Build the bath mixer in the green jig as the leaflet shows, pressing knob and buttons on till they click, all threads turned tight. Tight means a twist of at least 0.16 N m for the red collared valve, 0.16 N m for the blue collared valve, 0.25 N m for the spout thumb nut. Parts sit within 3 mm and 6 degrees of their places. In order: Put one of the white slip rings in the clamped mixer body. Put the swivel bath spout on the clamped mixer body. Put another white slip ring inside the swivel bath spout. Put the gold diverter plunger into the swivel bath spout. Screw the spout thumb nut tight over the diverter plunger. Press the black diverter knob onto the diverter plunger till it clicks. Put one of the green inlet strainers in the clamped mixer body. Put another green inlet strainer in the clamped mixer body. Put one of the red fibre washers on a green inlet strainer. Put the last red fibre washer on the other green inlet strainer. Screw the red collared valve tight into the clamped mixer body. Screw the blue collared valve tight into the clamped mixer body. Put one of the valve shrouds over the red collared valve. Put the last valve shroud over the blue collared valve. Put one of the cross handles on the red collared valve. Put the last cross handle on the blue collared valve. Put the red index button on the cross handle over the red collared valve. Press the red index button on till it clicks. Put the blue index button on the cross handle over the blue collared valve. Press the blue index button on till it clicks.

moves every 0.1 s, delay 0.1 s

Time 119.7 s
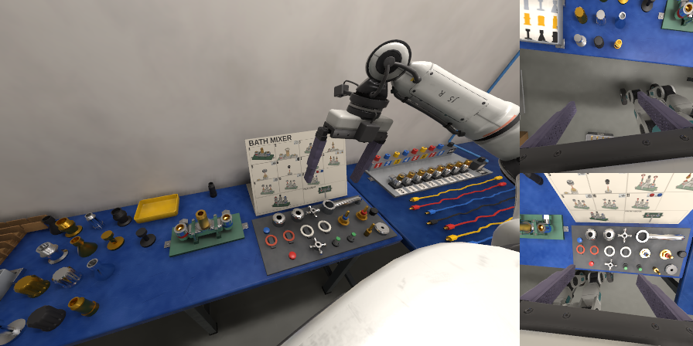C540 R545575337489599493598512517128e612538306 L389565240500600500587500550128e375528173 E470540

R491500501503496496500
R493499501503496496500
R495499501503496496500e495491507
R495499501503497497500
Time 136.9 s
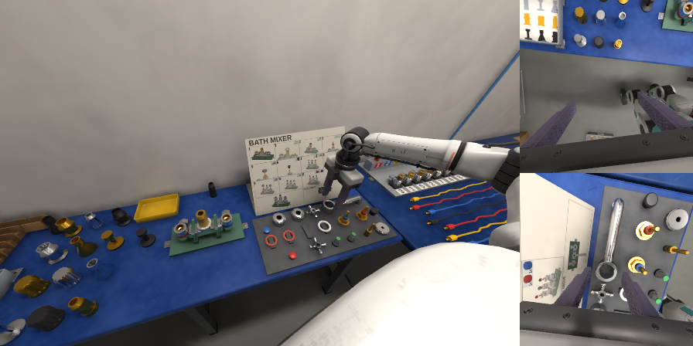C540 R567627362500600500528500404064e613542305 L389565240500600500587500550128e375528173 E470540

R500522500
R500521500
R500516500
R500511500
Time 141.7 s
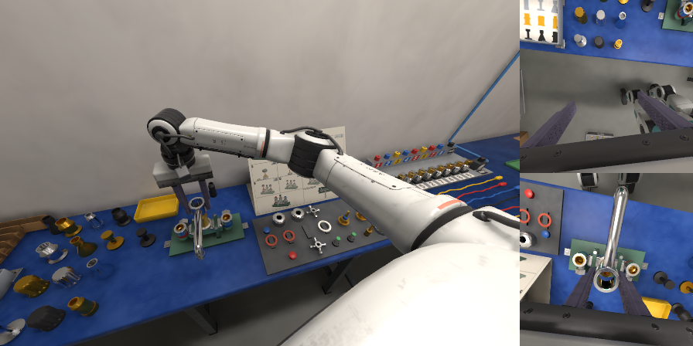C540 R452604336500600500405500470047e526548327 L390565240500600500587500550128e375528173 E470540

hold
hold
hold
R500500500500499500500
R500501500500498500500
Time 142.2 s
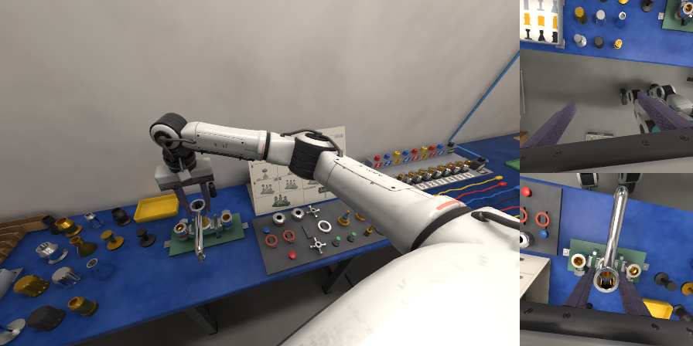C540 R452605336500600500405500470047e526548327 L389565240500600500587500550128e375528173 E470540

R500502500
R500504500
R501505500499500500500
R500505499
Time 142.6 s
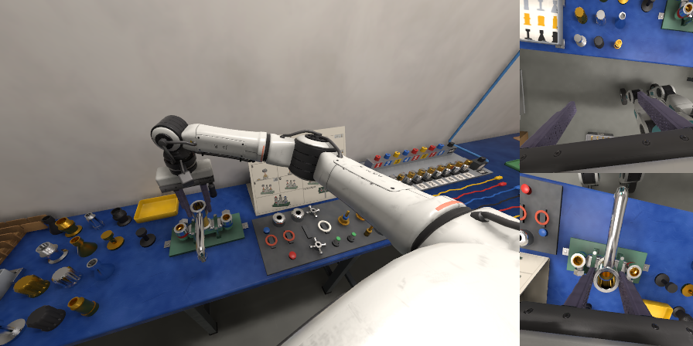C540 R452607336500600500405500468047e526549327 L389565240500600500587500550128e375528173 E470540

R500504500
R500505500
R500505500
R500505500
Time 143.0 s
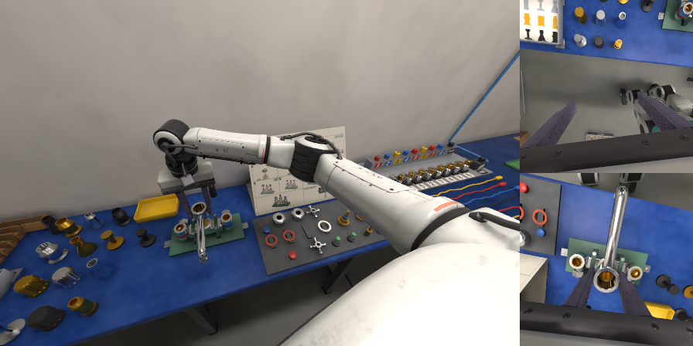C540 R452610336500600500405500468047e526550327 L389565240500600500587500550128e375528173 E470540

R500504500
R500504499
R500505499
R500505500
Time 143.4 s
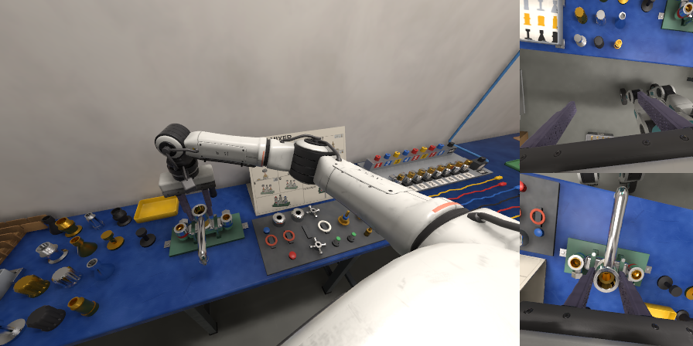C540 R452612336500600500405500468047e526551326 L389565240500600500587500550128e375528173 E470540

R500504500
R500504500
R501505500
R501505499
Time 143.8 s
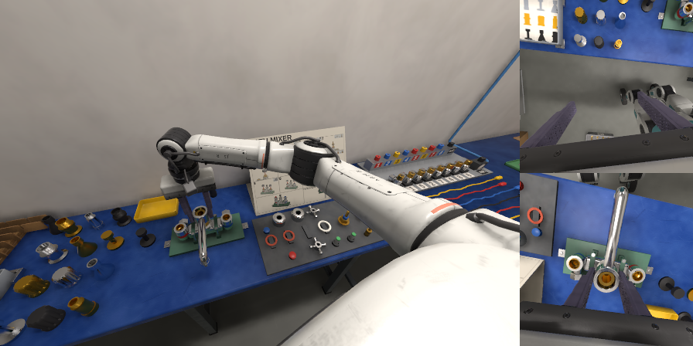C540 R452614336500600500405500468047e527552326 L389565240500600500587500550128e375528173 E470540

R500505500
R500504500
R500504500
R500505500
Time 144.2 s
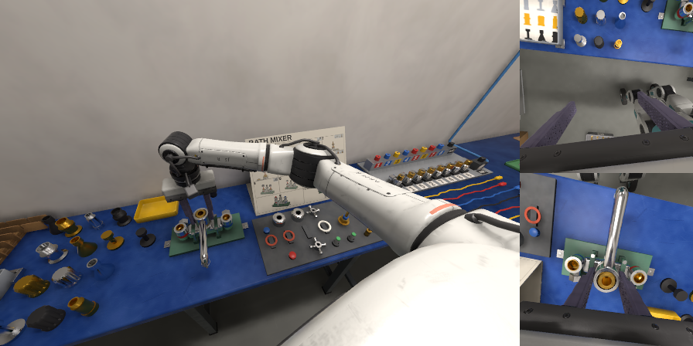C540 R452617336500600500405500468047e527553326 L389565240500600500587500550128e375528173 E470540

R500505500
R500504500
R500504500
R500504500
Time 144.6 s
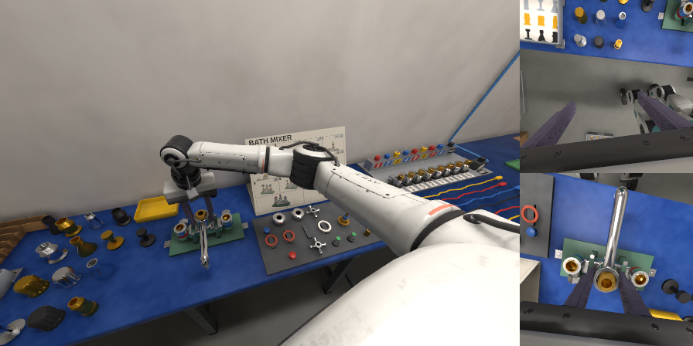C540 R452619336500600500405500468047e527554326 L389565240500600500587500550128e375528173 E470540

R500503499
hold
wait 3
R500500500500500500515
hold
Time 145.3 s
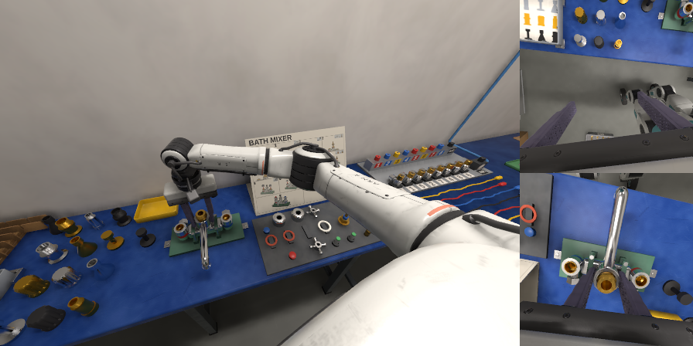C540 R452620336500600500405500468047e527555326 L389565240500600500587500550128e375528173 E470540

hold
hold
hold
hold
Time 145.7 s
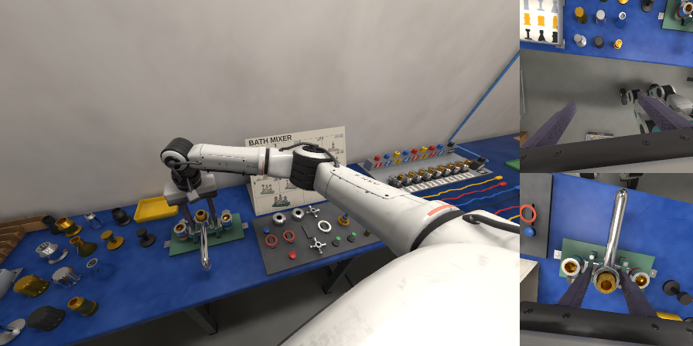C540 R452620336500600500405500468062e527555326 L389565240500600500587500550128e375528173 E470540

hold
hold
hold
R500490500
R500479500
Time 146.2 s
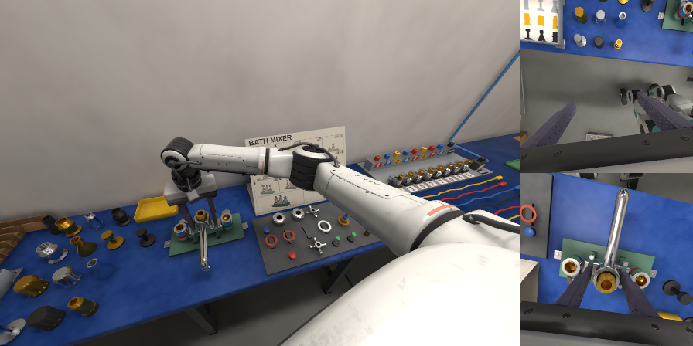C540 R452618336500600500405500468062e527554326 L389565240500600500587500550128e375528173 E470540

R500471500
R501469500
R504474500
R510480501500499500500
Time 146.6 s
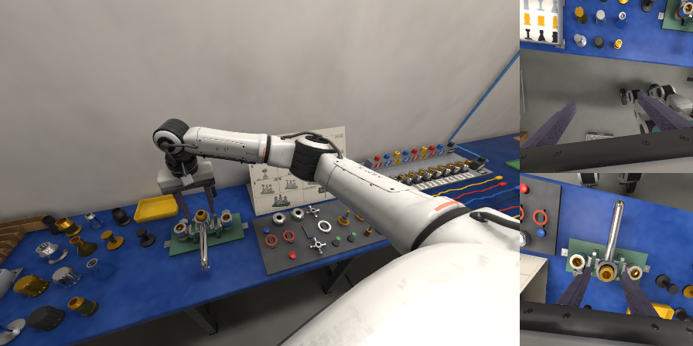C540 R453606336500600500405500468062e527548327 L389565240500600500587500550128e375528173 E470540

R521487502500494500500
R532494502500487500500
R542500502500475500500
R547504503499463499500
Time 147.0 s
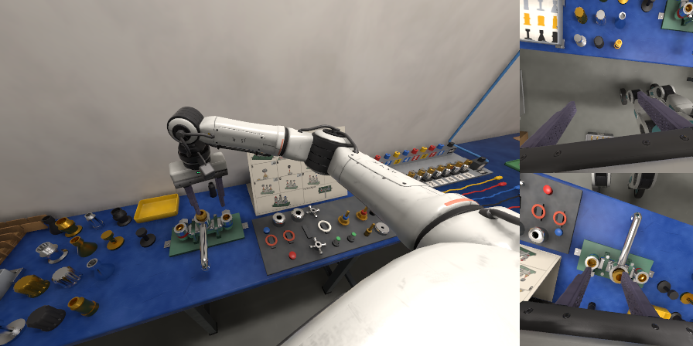C540 R466602337499600501414500449062e541548331 L389565240500600500587500550128e375528173 E470540

R549506503499456499500
R548508502500454499500
R548509502500453499500
R548509503499453499500
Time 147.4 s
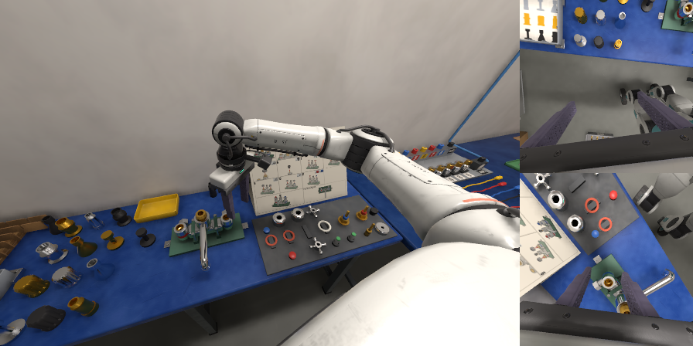C540 R488605337500600501467501406062e562548332 L389565240500600500587500550128e375528173 E470540

R548508503499453500500
R548508503500453500500
R548508503500453499500
R548508503500453499500
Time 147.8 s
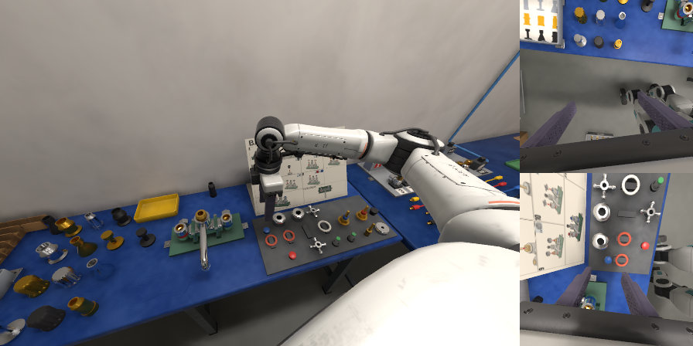C540 R509609339500600501537501407062e583547326 L389565240500600500587500550128e375528173 E470540

R548508503499453499500
R548508503500453499500
R548509503500452500500
R548508503500453500500
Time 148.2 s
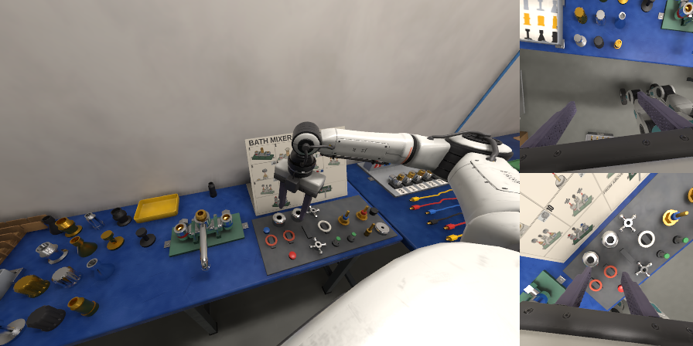C540 R530613340499600500589501455062e602543315 L389565240500600500587500550128e375528173 E470540

R548509502500455499500
R546511502500460499500
R541513502500471499500
R535515502500483499500
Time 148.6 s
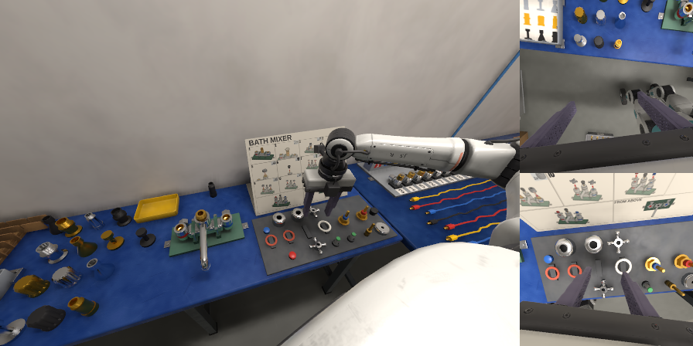C540 R550618341500600500599500511062e615538303 L389565240500600500587500550128e375528173 E470540

R525518502500492500500
R515519502
R507516500
R502511500
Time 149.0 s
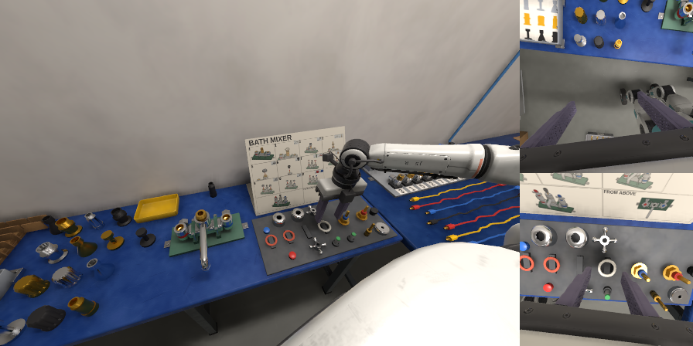C540 R558625341499600500598501518062e617537299 L389565240500600500587500550128e375528173 E470540

hold
hold
R499500500
hold
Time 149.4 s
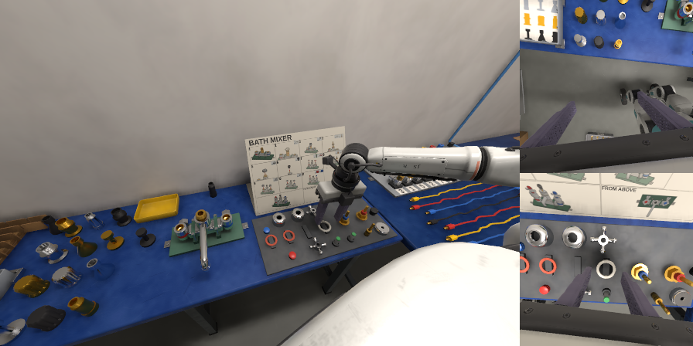C540 R558627341500600500598500518062e617537300 L389565240500600500587500550128e375528173 E470540

R500500500
hold
R500504500
R500511500
R500516500
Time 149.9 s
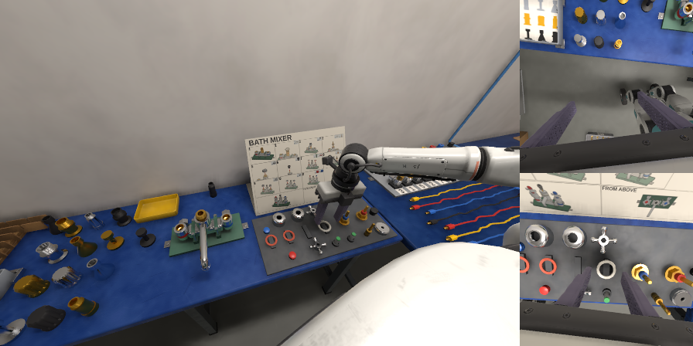C540 R558628341500600500598500518062e617538300 L389565240500600500587500550128e375528173 E470540

R500517500
R500514500
R500510500
R500507499
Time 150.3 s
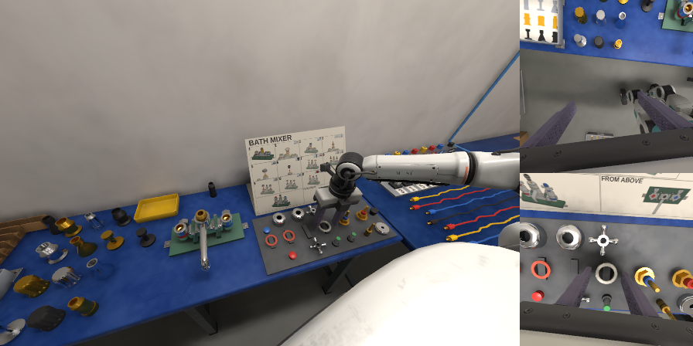C540 R558635341500600500598500518062e616540302 L389565240500600500587500550128e375528173 E470540

hold
R500500500
hold
hold
R500500500500500500480
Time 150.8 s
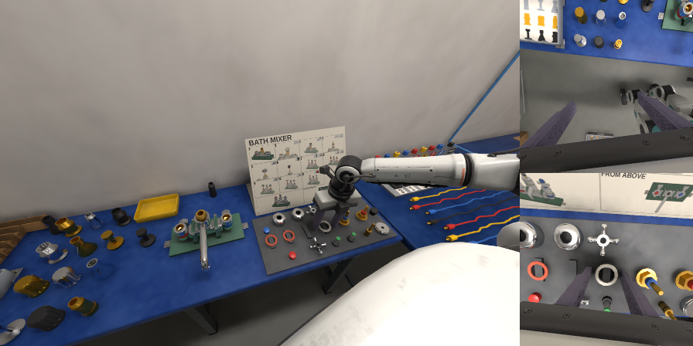C540 R558636341500600500598500518062e616540302 L389565240500600500587500550128e375528173 E470540

hold
hold
hold
hold
hold
